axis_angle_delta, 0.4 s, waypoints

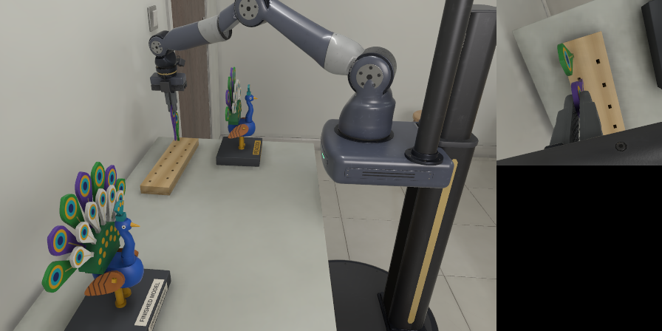R 675 -222 933, -2 -11 -99, -100 4 2, 5. Base. Camera 297 1065 1392, 8 -88 -46, -100 -9 0

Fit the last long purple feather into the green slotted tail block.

position: -10.5 -7.8 8.1; rotation: 1.00 -0.03 0.03 23.6; gripper: 0.6
base: 0.0 0.0 0.0
